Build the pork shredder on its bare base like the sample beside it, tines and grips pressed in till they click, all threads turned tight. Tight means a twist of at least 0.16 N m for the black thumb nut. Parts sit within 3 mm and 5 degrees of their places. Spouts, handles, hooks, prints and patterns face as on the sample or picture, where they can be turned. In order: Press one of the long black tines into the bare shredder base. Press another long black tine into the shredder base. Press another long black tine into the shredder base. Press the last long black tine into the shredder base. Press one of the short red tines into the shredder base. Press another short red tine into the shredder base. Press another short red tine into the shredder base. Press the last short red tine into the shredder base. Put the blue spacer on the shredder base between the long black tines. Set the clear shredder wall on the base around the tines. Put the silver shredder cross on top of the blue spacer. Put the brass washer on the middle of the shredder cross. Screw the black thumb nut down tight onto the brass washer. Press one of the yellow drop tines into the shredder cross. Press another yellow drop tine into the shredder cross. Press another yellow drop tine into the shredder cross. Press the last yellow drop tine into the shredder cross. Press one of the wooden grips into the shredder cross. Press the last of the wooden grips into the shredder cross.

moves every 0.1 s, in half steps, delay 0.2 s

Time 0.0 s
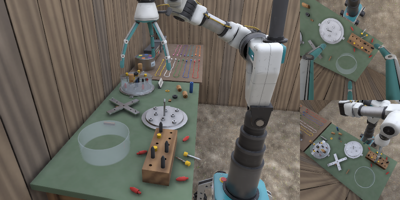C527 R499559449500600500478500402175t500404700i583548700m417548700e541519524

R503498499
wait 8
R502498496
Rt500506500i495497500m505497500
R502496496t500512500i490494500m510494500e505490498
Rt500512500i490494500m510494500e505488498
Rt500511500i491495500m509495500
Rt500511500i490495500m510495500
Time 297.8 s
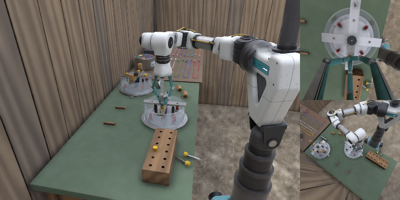C527 R514622487500600500580500440000t500495701i506504700m495504701e548563567

R503514499t500511496i488493495m513491494
R503518499t500522490i475486487m526484486
R503520499t500531485i464479478m538477477
R503522499t500531485i464479478
hold
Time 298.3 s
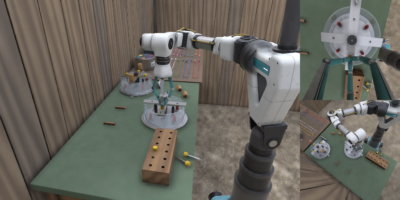C527 R514623487499600500580501440000t500497699i505503699m497503699e548563567

hold
R502504501t500529486i465480480
R503488499t500519491i476486487m525484486
R502472490501498498500t500499497i496498496m504496496
R500460476t500485500i511506500m488505500
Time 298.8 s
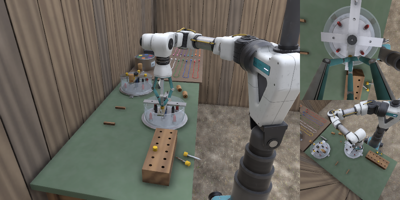C527 R514623487499600500580500440000t500497699i504503699m497504699e549563567

R497468446500496500500t500484501i512507501m486507501
R490486416500494500500t500488502e437490442
R487502390500492500500t500496501
R482508377502490501500
R483510371500490500500
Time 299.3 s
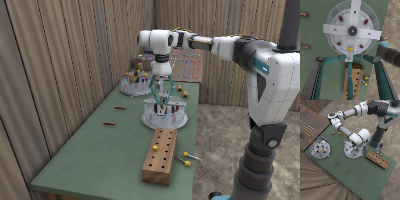C527 R512618477500600500582500442026t500480699i516509699m483510699e541562561

R482510368500490500500
R482510368499490502500
R484512369499490502500
R484512369499490502500
R484512373499490502500
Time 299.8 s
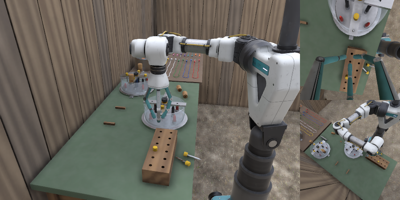C527 R508621449500600501586500449027t500480699i517509699m483510700e522562537

R485512385499492502500
R487514404497494501500
R493520435497496501500
R496526465
R500520487499498502500
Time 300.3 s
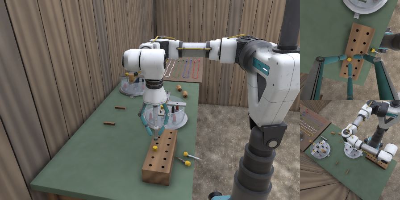C527 R504624424500600501589500454027t500480699i517509699m483510700e513563513

hold
hold
hold
R503510499
R503522499
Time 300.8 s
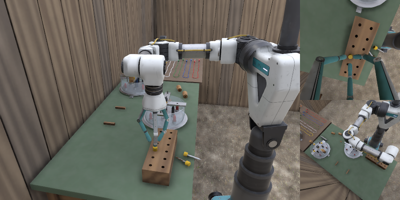C527 R503627422500600500589500455027t500480699i517509699m483510700e512565509

R503530499e501512503
R503530499e501510503
R504526497
R504520497
R501512498
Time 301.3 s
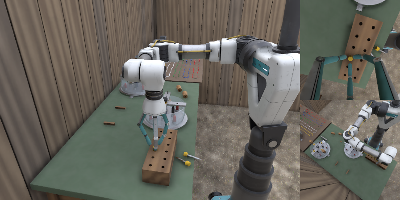C527 R503633422500600500589500455027t500480699i517509699m483510700e512567510

hold
R501500498
Rt500502500i498499500m502498500
Rt500505500i496498500m504497500
Rm504497500
Rt500505500i496498500m505498500
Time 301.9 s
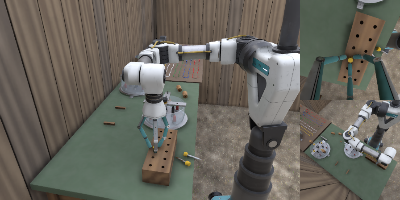C527 R503635422500600500589500455024t500481699i516509699m484509700e512568510

Rt500505500i496498500m505498500
Rt500505500i500501500m501500500
Rt500501500i498499500m503499499
Rt500504498i492495497m509495497
Rt500508496i485491494m515491494
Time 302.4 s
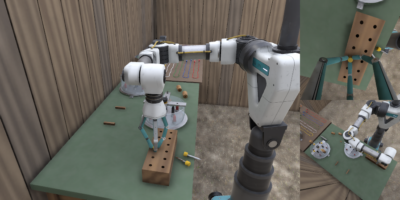C527 R503635422500600500589500455015t500488700i513508700m488507700e512568510

Rt500512495i483491493m517490493
Rt500511496m516491493
hold
hold
R503484499
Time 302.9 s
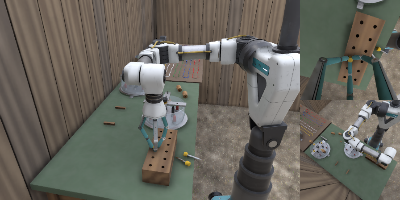C527 R503635422500600500589500455012t500489698i512507699m489506699e512568510

R503464499
R503434499
R503416499
R505412504
R510424516501500498500
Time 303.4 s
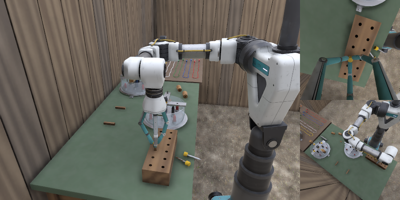C527 R503628422500600500589500455012t500489698i512507699m489506699e512565510

R518444542
R528462568
R537474592
R542476608
R546478614e547482617
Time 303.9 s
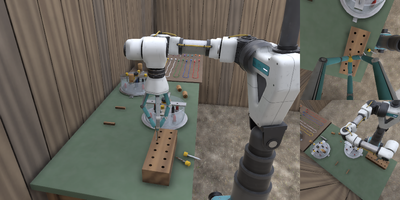C527 R507615430500600500589500455012t500489698i512507699m489506699e513558515

R545476616e558472622
R546476614501500498500e566474619
R546476614e571490613
R546478614e579496610
R546478614501500498500
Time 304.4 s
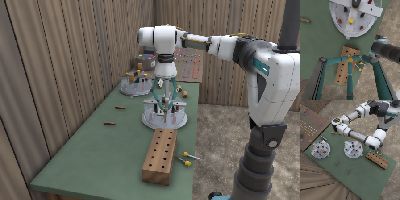C527 R517609458500600499589500455012t500489698i512507699m489506699e527554545

R546476614
R546476614
R545476611501500498500
R542478608
R538484595
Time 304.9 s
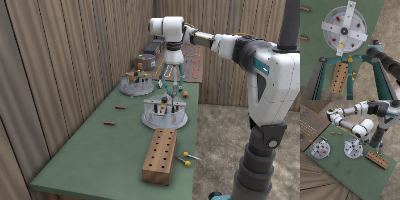C527 R526605481500600499589499455012t500489698i512507699m489506699e543554563

R531490576
R522506548
R513516524
R506516507t500510497i483492493m516492493
R502508501501500498500
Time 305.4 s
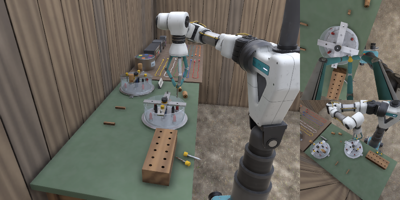C527 R533604499501600499589499455012t500489698i512507699m489506699e565556577

hold
hold
hold
R502508496
R502520496501500503500
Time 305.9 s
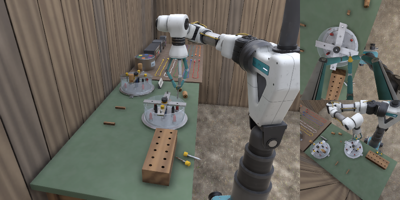C527 R533606500502600499589498455012t500489699i512507699m489506699e566557578

R502526496
R504524497
R502518496
R501514498
R501512498
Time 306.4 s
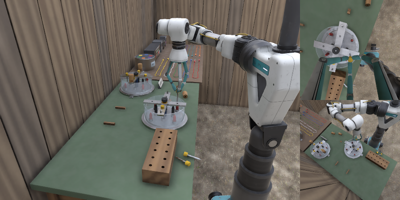C527 R533610500501600499589499455012t500489699i512507699m489506699e567558578

R503510499
hold
hold
hold
R502510496t500513495i479490491m520491491
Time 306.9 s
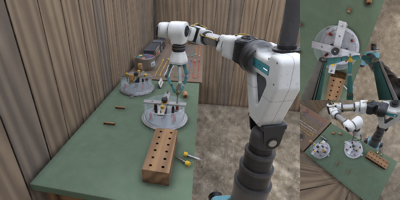C527 R533613500501600499589499455012t500489699i512507699m489506699e568559579

R502522496t500522491i468483484m532484484
R502536496t500526489i463480480m537481480
R503542499i462480479m537480480
R503542499e520508509
R504538497e518506508
R502528496e515502507
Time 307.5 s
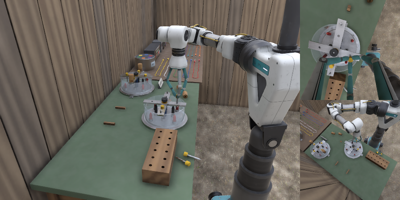C527 R533620500501600499589499455011t500490698i511507699m490506699e569561579

R502520496t500519493i471484486m528485486
Rt500507498i490494496m510495496
Rt500499500i501500500m499500500
Rt500499500i501501500m499501500
Rt500499500i501501500m499501500
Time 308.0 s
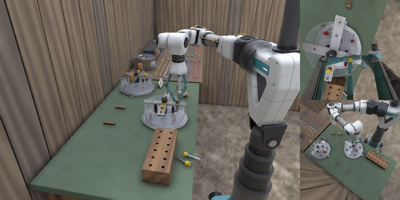C527 R533625500501600500589499455012t500489698i512507699m490507699e570561579

Rt500498500i501501500m499501500
Rt500496500i503502500m496503500
Rt500494500i503502500m496502500
Rt500496501
Rt500497501m498500500
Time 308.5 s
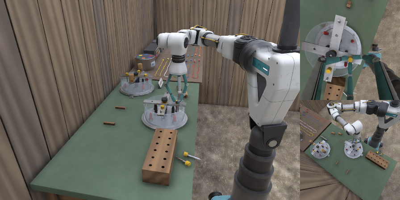C527 R533625500501600499589499455019t500485698i515509699m486509699e570561579

Rm499500500
R501488498
R504480497
R504478497
R506482496502500501500
hold
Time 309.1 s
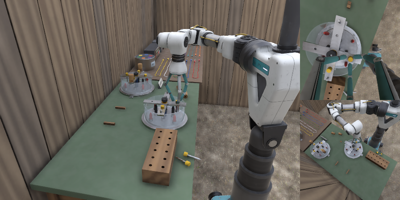C527 R533624500501600499589499455027t500480699i517510699m483510700e569561579

hold
hold
Rt500503500i498499500m502499500
Rt500505500i496498500m504497500
Rt500505500i496498500m504497500
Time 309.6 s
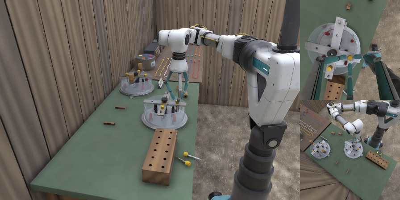C527 R534622500500600500589500455027t500480699i517510699m483510700e569561579

Rt500505500i496498500m504498500
Rt500505500i496498500m505498500
Rt500505500i496498500m505498500
Rt500505500i496497500m504497500
Rt500505500i496497500m504497500
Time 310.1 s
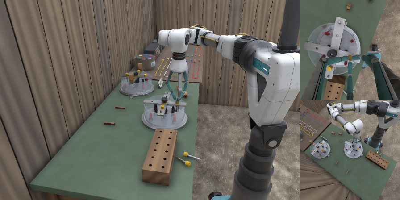C527 R533622500500600500589500455011t500489699i511507699m490506700e569561579

Rt500505500i496497500m504497500
Rt500504500i496498500m505498500
Ri496498500m504498500
R501502498t500505498i495497498m506497497
R501506498t500506498i493496497m507495497
R502510496t500506498m507495497
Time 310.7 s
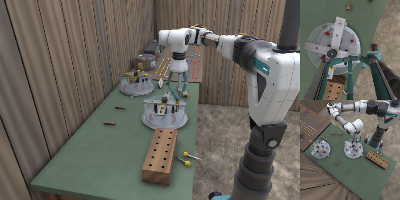C527 R533622500500600500589500455000t500495700i506504700m495504701e569561579

R504510497t500506498
R504514497t500516494i481489491m519488491
R503518499500500500500t500526488i469482483m532481482
R503520499t500531485i463478478m537478477
R503522499t500530485
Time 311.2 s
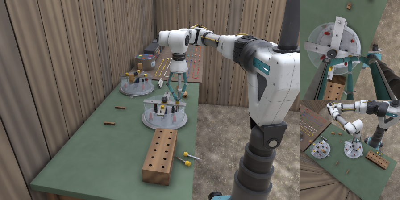C527 R533623499500600500589500455000t500496699i505503699m496503699e569561579

hold
hold
Ri464479479
hold
hold
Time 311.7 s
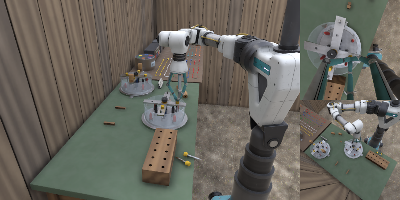C527 R533623499500600500589500455000t500497698i504503698m497503698e569561579

R503506499t500525488i468481482m532480482
R504490497t500509495i485491492m515490492
R504474491502502501500t500490500i505503499m494502499
R506462478505502504500t500484501i513507501m486507501
R508472451509506509500
R507494424514508513500
R508516398517512517500
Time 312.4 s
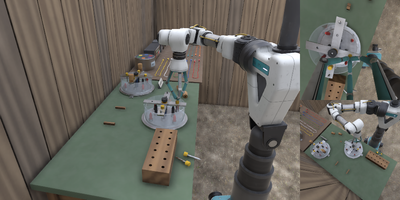C527 R533620498499600501589501454009t500487699i509505698m491505698e567560578

R509524381519512520500e338484369
R512528371520514523500e334456335
R513528367521514525500e346426305
R513530367519516526500e375408281
R512530369519514526500e405410264
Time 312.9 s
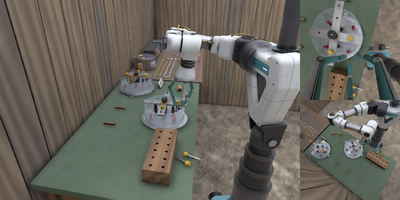C527 R534623476486598516583521448026t500481699i517510700m483510700e528553546

R512530371519514526500
R513532372519514526500
R512532371517514525500e497444260
R512532371516512527500e529426262
R511530373517512530500e547446275
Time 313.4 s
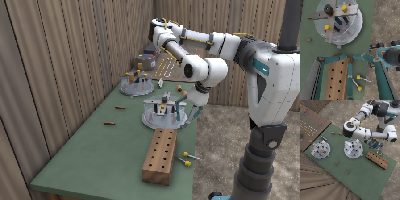C527 R534629451471590532572542445026t500481699i517510700m483510700e513542502

R512534375516512527500e550506303
R508532387513510524500e548530339
R508532407510508520500
R507532437506504516500
R505532465
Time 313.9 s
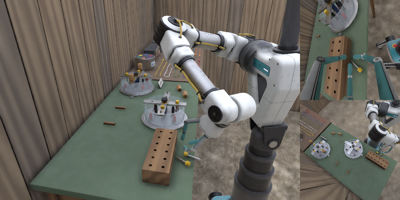C527 R535636422457577548554564446026t500481699i517510700m483510700e523537448

R502522486e503526484
Re496518500
hold
R502500501
hold
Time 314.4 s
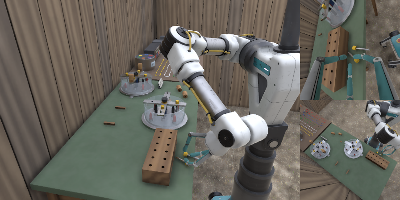C527 R535641416454573550550568447026t500481699i517510700m483510700e525542442

hold
R502498501
R501498503
hold
R501498503
hold
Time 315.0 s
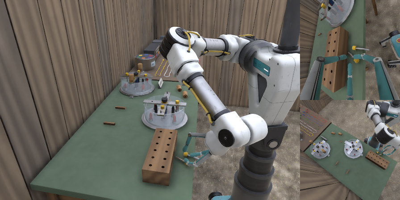C527 R535641416454573550550568447026t500481699i517510700m483510700e525542442

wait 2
R502502501497500496500
R499504502493500492500
R498512504489500490500
R498520504487500490500
R501528503
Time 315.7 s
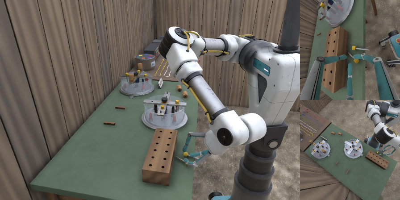C527 R535642417455575549551566445026t500481699i517510700m483510700e523542444

R502534501495500496500
R502534501
R501528498t500503500i497499500m503499500
R501518498t500505500i495497500m505497500
R503510499t500505500
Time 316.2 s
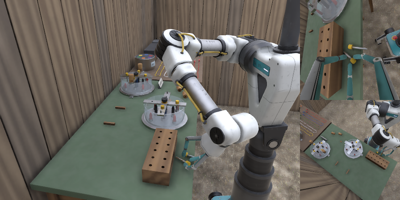C527 R535649417459580544554560442026t500481699i517510700m483510700e521546448

Rt500502500i497498499m503498499
Rt500503499i494498498m506498498
hold
Rt500504499i493497498m508498498
hold
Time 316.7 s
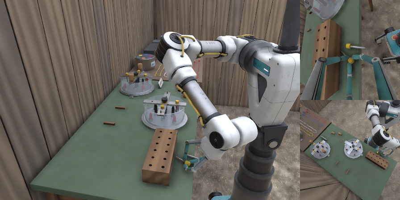C527 R535651417459580544555560442016t500486699i513506699m486506699e521547447

R500496500i493498498
R500482500m507498498
R503464499
R503436499
R502410501
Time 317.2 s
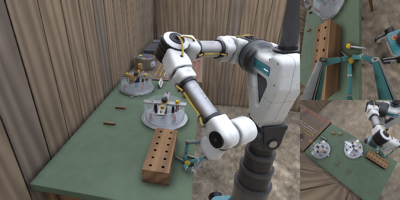C527 R535650417459580544555560442014t500489699i513505699m487506699e521547448

R500388500
R499378506498500499500i492498498e506422540
R495378520494500495500e509396566
R485384542488502492500e511380600
R475402568478502485500i493499498e506386653
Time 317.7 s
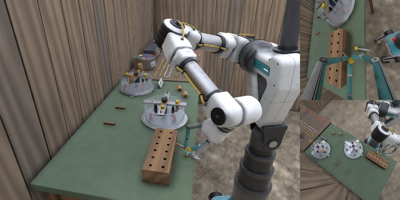C527 R535631417459580543555560441014t500489699i513506699m487506699e521535453

R467424590472504480500
R460452605467504476500
R457472610465504475500
R458482609465504475500
R459484607465504475500
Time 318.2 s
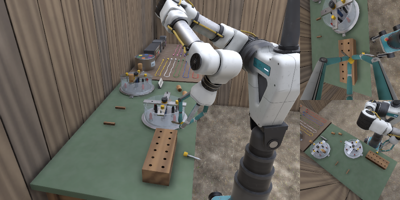C527 R529612433471592527560539431014t500489699i513506699m487506699e521517498

R457486606466506473500e552586729
R457488608466506473500
R457488608466506473500
R457488608468504474500
R457488606468504474500
